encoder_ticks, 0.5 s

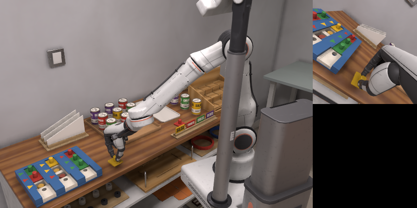R joints -70 2 131 -74 40 91, 327 430 57, 7 3 -100, 94 34 8, 3, tips 21 48 176, 22 82 178, 9 62 98, -14 57 88, -30 57 78. Torso joints 479. Base. Camera -713 709 820, 82 -38 -44, -42 -91 0
1254,2076,3539,1206,2499,3083,3,21,48,176,22,82,178,9,62,98,-14,57,88,-30,57,78,479,0,0,2048

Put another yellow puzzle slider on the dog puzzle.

1138,2156,3365,1280,2663,2989,0,22,58,174,24,74,175,9,62,91,-14,59,81,-30,59,73,479,0,0,2048
